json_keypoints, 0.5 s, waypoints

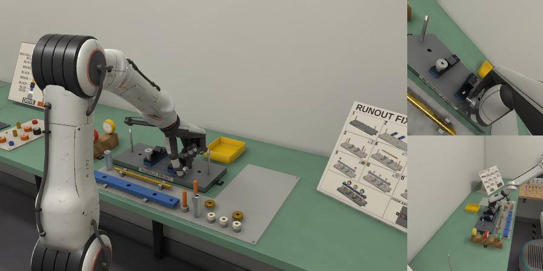R 622 107 26, 1 -14 -99, 100 9 0, 20, tips 21 37 176, 22 96 178, 9 61 106, -14 57 94, -30 56 85. Base. Camera -307 -487 651, 79 45 -42, 49 -87 0
{"arm": {"points": [620.5, 124.6, 144.5, 602.1, 105.5, 25.8, 641.7, 109.1, 25.7], "thumb": [21.3, 37.5, 176.4], "index": [21.7, 95.6, 178.1], "middle": [8.8, 61.5, 105.5], "ring": [-13.8, 57.3, 93.7], "little": [-30.4, 55.6, 84.5]}, "base": [0.0, 0.0, 0.000]}

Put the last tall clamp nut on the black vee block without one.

{"arm": {"points": [620.8, 123.7, 144.2, 605.7, 105.0, 25.5, 638.6, 107.9, 25.5], "thumb": [21.3, 41.5, 176.4], "index": [21.7, 90.6, 178.1], "middle": [8.6, 61.7, 106.1], "ring": [-13.9, 57.3, 94.5], "little": [-30.0, 55.4, 85.4]}, "base": [-0.6, 0.0, 0.000]}
